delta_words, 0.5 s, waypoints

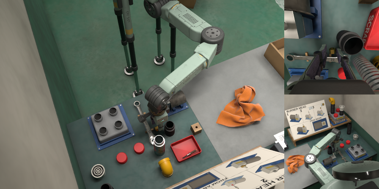R -9 1137 497, 0 100 0, 43 0 -90, 29. Camera 1184, -6 87 50, 100 7 0

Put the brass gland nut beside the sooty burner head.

R left 1 down 18 near 3
